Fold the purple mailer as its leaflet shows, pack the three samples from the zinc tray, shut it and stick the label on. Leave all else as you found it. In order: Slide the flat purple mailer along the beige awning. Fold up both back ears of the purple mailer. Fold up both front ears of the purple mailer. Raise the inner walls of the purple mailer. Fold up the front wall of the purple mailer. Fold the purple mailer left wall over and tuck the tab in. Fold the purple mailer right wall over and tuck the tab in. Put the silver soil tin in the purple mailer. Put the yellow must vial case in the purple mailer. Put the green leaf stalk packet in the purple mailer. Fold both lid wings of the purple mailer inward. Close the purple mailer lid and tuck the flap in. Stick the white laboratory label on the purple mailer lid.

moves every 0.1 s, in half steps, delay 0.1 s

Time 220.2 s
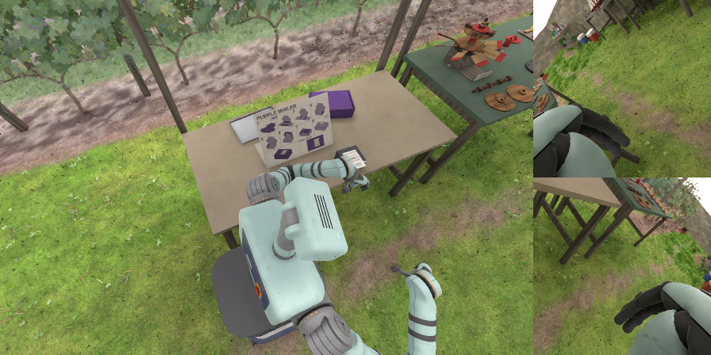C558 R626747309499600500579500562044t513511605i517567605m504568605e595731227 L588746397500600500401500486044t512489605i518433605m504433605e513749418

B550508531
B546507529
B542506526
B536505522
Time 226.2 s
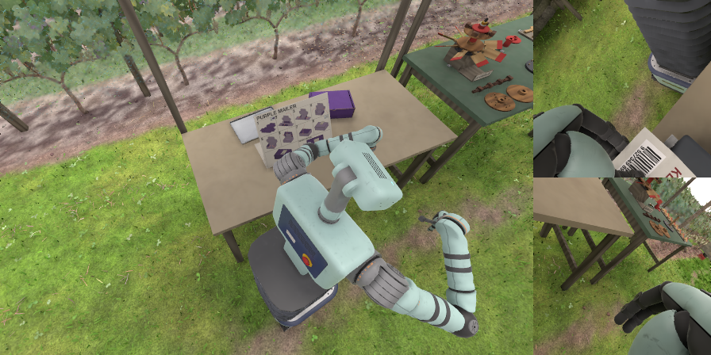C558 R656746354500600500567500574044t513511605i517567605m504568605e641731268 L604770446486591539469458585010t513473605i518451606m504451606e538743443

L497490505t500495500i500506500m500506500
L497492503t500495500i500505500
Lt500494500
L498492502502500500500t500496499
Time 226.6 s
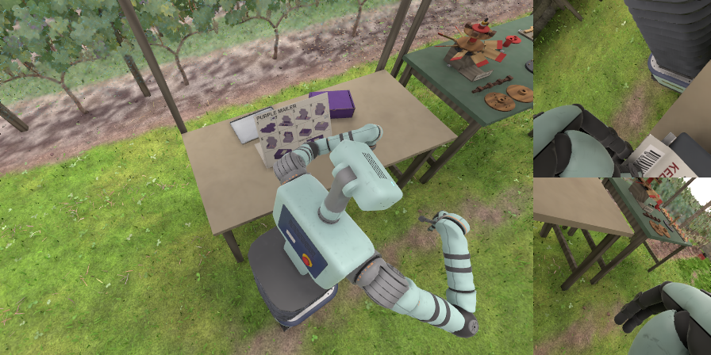C558 R656746354499600500567500574044t513511605i517567605m504568605e640731268 L604769447485591539469458585000t513468605i518456606m504456606e537742444

L497484505506500501500t500494497i499505498m500503498
L497476507513500503500t501489495i499508497m500505497e506472517
L496464511518500506500t501486494i499509496m500506497e506454529
L494454518518500506500m500504498
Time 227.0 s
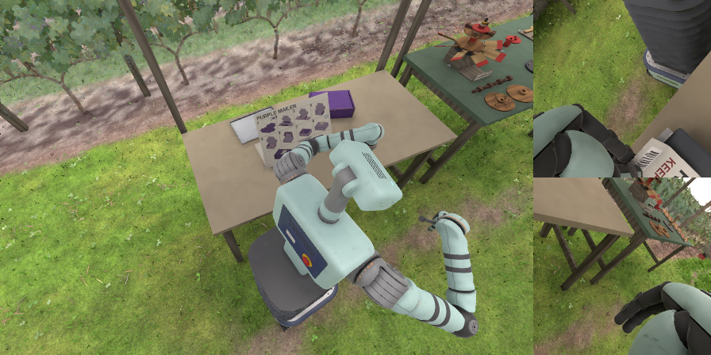C558 R656746354500600500567500574044t513511605i517567605m504568605e640731268 L603765448484587546470452582000t513468605i517459605m504458605e537739446

L493452524513500505500t501485494
L493450524509500504500t502485495
L489448523e496446528
L487448525502500500500e493448526
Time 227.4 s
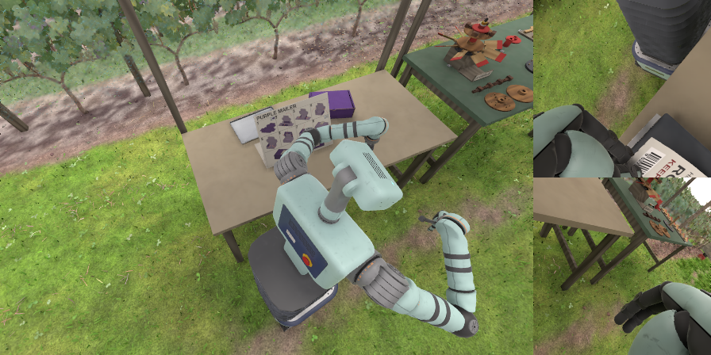C558 R656746354499600500567500574044t513511605i517567605m504568605e640731268 L602755454480582553472443577000t513468604i517460605m503458605e538728453

L488446529
L486444532500498500500
L490448531500488500500
L497456525500474500500
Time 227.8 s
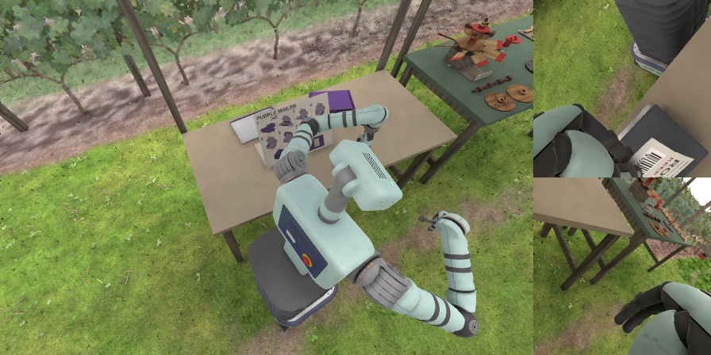C558 R656746354500600500567500574044t513511605i517567605m504568605e641731268 L599744460480582554470443577000t513468605i517460605m503458605e535717458

L503472516500450500500
L506488509500428500500e510480500
L506496507500420500500e510486500
L506496509500420500500e506486501
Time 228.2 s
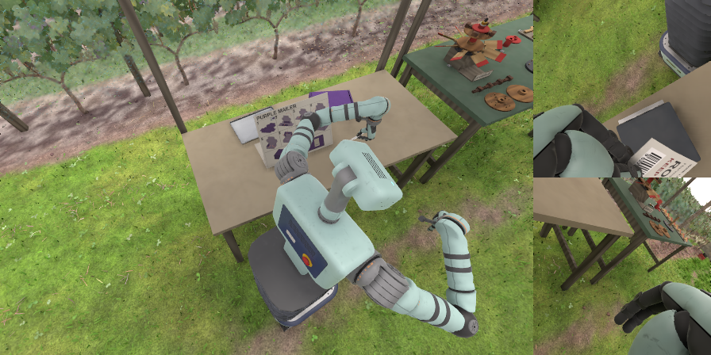C558 R656746354500600500567500574044t513511605i517567605m504568605e640731268 L600739463459582540441443558000t513468605i517460605m503458605e536710460

L506498509500420500500
L506498509502418500500
L504498509502418500500
L504498509500420498500
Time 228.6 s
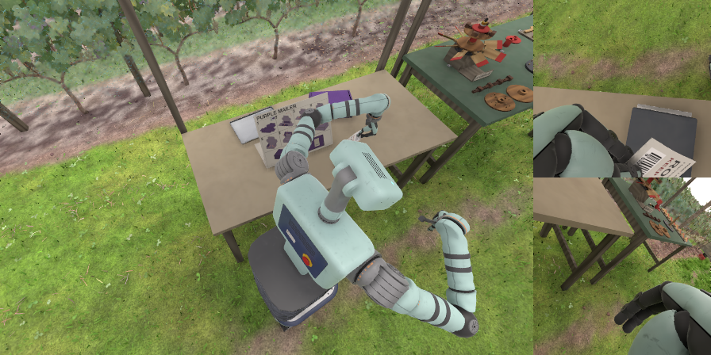C558 R656746354500600500567500574044t513511605i517567605m504568605e641731268 L601739465443582509419442513000t513468605i517460605m503458605e537706460

L502496508500428498500
L501496506500438500500e498494500
L501498504500452500500
L500498502502468498500
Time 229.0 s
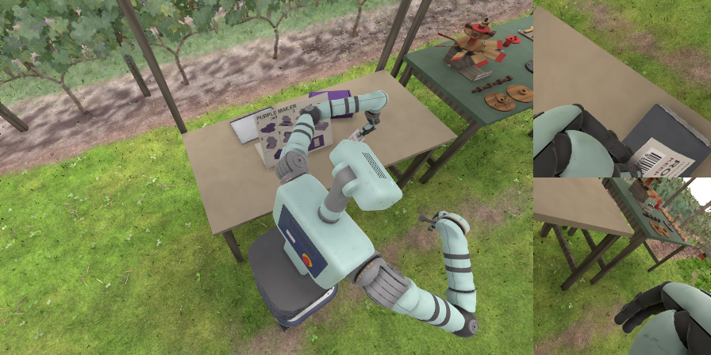C558 R656746354500600500567500574044t513511605i517567605m504568605e641731268 L602739466446582479424442471000t513468605i517460605m503458605e535702461

L498498502502484498500
L498498500500496500500t502484494i499505498
L498496498
hold
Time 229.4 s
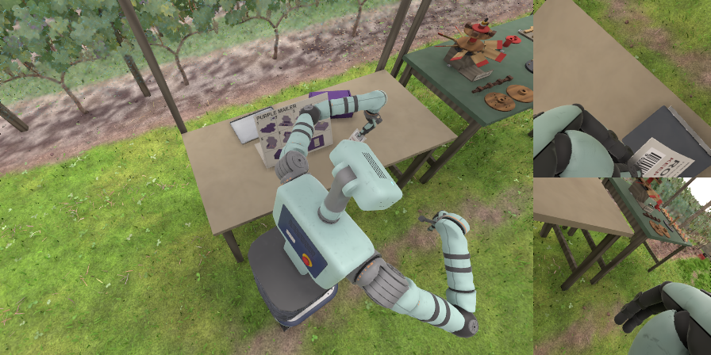C558 R656746354500600500567500574044t513511605i517567605m504568605e640731268 L602740466449582474427443463000t512467605i517460605m503458605e534702461

hold
B496499498
B489499493
B482498489
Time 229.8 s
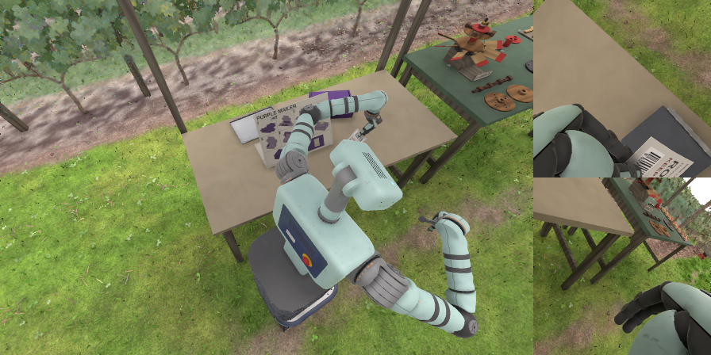C558 R656747353499600500567501574044t513511605i517567605m504568605e640731267 L602740465449582474427442463000t512467605i517459605m503458605e534702461

B475497484
B467495480
B460495476
B455495472
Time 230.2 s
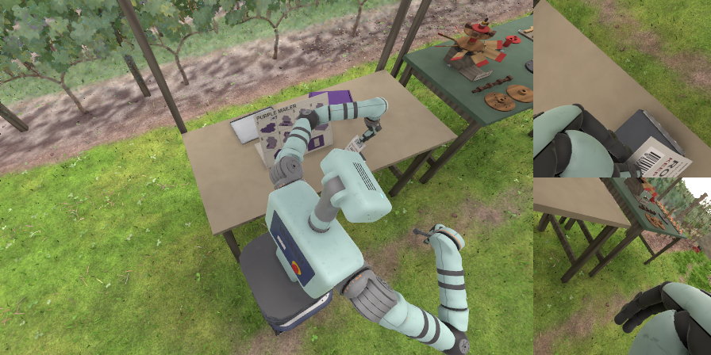C558 R647746338500600500571500570044t513511605i517567605m504568605e629731255 L599740453448582477425443467000t512467605i517459605m503458605e532701454

B449494468
B444493465
B440493463
B436493461
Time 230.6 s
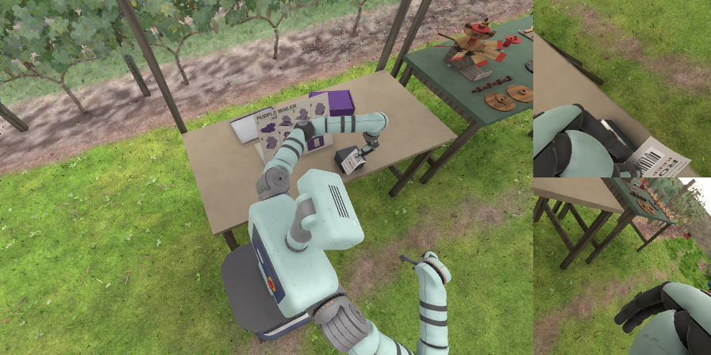C558 R629746312499600500578500563044t513511605i517567605m504568605e604731232 L593740431445582482422443475000t512467605i517459605m503458605e526702439

B433493459
B431493457
B430493457
B430492457
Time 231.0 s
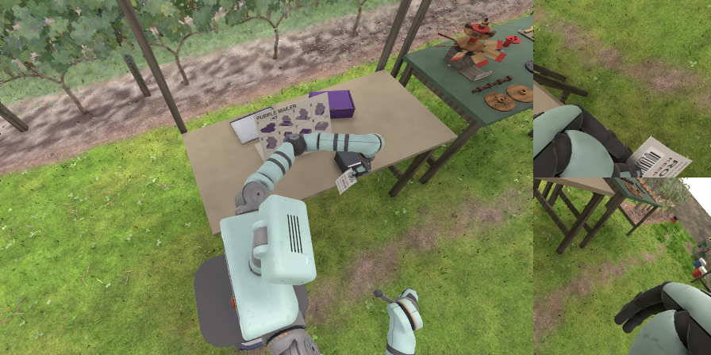C558 R602746281500600500585500552044t513511605i517567605m504568605e568731206 L582739404444582489419443485000t512467605i517459605m503458605e517702421

B430492457
B431493458
B433493459
L497498503 B436493460
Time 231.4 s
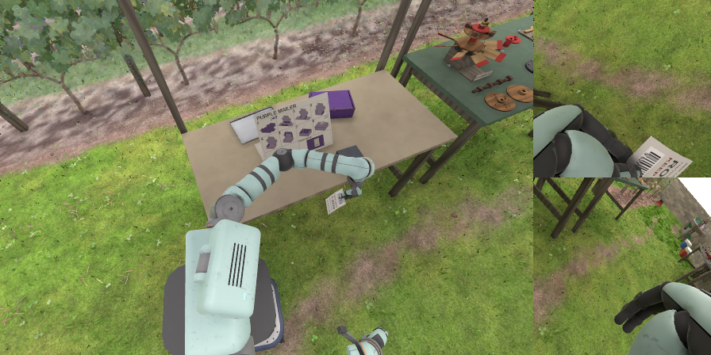C558 R570746253500600501591500541044t513511605i517567605m504568605e526731184 L566739377443582497418443496000t512467605i517459605m503458605e504702403

B440494463
B445494466
B450494469
B456495472
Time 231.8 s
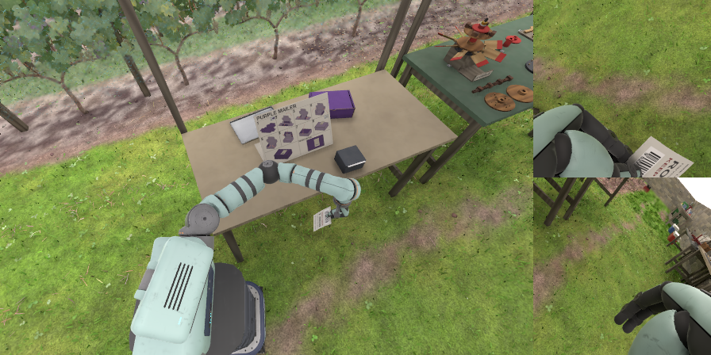C558 R541746234500600500595500530044t513511605i517567605m504568605e488731169 L551739357443582503418443505000t512467605i517459605m503458605e492702389

B462495476
B468496481
B475497485
B483498489
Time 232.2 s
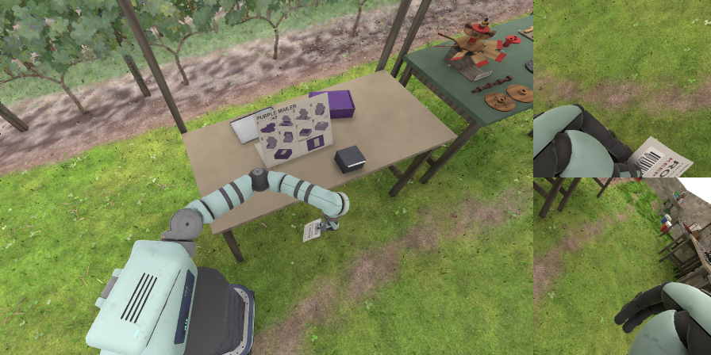C558 R522746223500600501597500524044t513511605i517567605m504568605e463731161 L540739345443582507419443510000t512467605i517459605m503458605e483702380

Lt501484494m500503499 B490498494
hold
B497501499
B494503498
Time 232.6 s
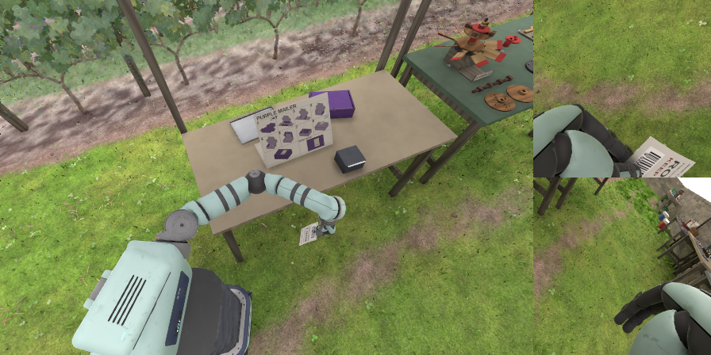C558 R517746221500600500597500522044t513511605i517567605m504568605e455731159 L538740343443582508419443512000t512467604i517459605m503457606e480702378

B490504497
B486506496
B482507495
B478509493
